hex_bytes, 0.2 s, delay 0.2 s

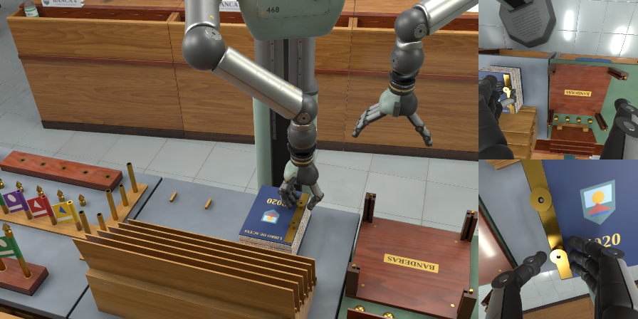R 110 1050 1117, 0 100 -1, -86 1 50, 34, tips 0 -27 145, 23 24 146, 0 25 146, -23 24 146. L 346 863 1148, -4 100 2, 94 4 -34, 126, tips 0 93 134, 23 -90 136, 0 -91 136, -23 -91 136. Base. Camera 1165, -4 62 78, 100 6 0

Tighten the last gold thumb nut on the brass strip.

7F77FB7F97FE80B2ABBCD8008008008008008008007F2801800800800800800800800800800000800800800800800800800800800800800800800800800
